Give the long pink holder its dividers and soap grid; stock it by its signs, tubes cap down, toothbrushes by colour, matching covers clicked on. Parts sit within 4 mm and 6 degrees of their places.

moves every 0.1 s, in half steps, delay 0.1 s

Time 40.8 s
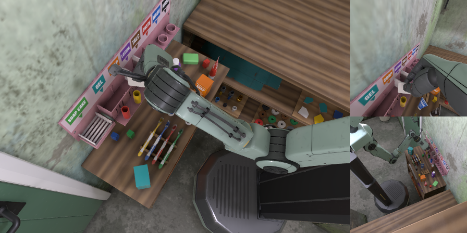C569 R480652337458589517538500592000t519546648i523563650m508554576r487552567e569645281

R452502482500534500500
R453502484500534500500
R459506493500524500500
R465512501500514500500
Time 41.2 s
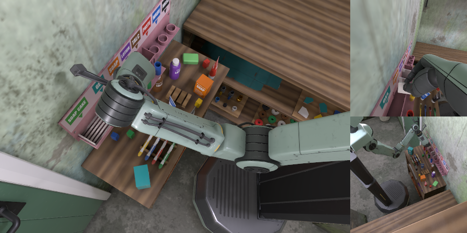C569 R471652334463589527558500581000t520546648i523563650m508554576r487552567e557639280

R478512506
R489506505
R497502503498500501500
hold
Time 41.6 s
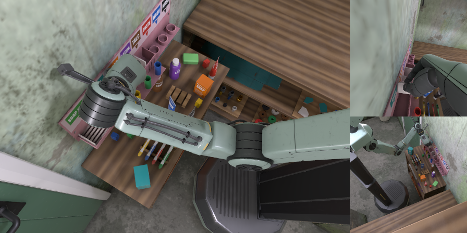C569 R466655335464589528561500579000t520546648i523563650m508554576r487552567e551635280

hold
hold
R501500502500508500500
R501502502500514500500
R500504500500510500500
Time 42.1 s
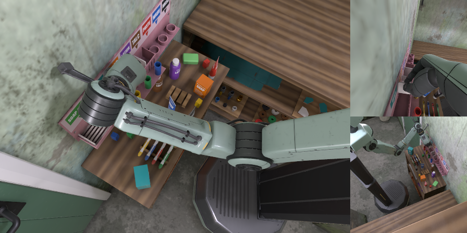C569 R467655336465589529564500577000t520546648i523563650m508554576r487552567e550635281

R500508500
R500510500t505510497i501491497
R500508500
R500510500
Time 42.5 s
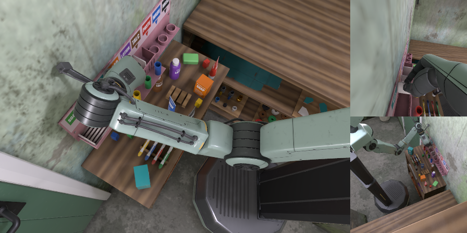C569 R467657336466589530567500574000t520546648i523563650m508554576r487552567e549634281

R500512500
R500508500
hold
hold
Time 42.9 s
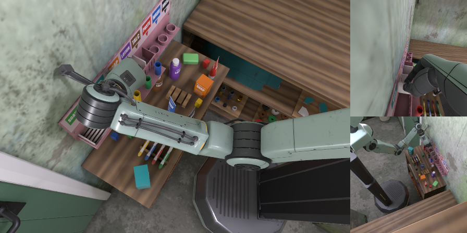C569 R467659336466589530567500574000t520546648i523563651m508554576r487552567e550634281

R500518500
R500538500
R500544500
R500542500
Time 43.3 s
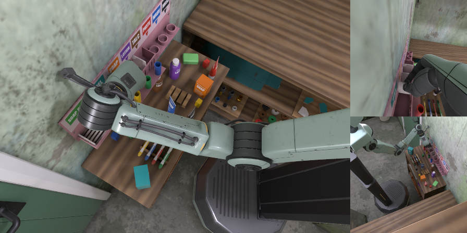C569 R467663336466589530567500574000t520546648i523563651m508554576r487552567e551635281

R502532499
R502520499
R500508500
hold
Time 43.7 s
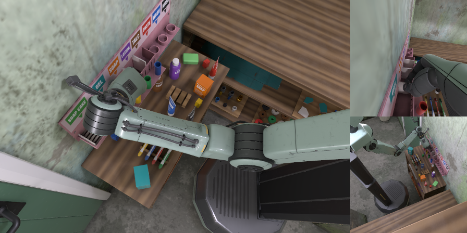C569 R467670336466589530567500574000t520546648i523563651m508554576r487552567e552636280

hold
R500502500t502505499i500496499
Rt501500500i500499500
Rt500499500i500501500
R504500498
